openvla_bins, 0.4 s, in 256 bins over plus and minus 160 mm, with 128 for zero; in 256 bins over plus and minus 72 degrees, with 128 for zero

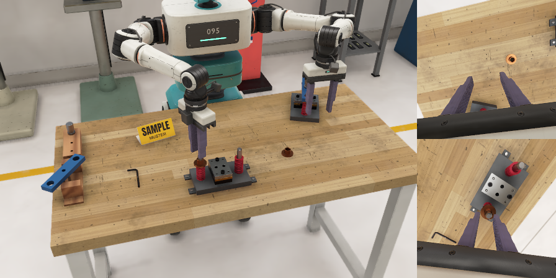R -32 37 1372, 2 81 59, 60 46 -65, 31. L 375 -101 1489, 2 82 57, -98 12 -15, 63. Base. Camera 976, -1 -80 -59

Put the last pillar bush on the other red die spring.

77 92 127 128 128 129 62 80 179 144 118 141 137 115 128 128 128
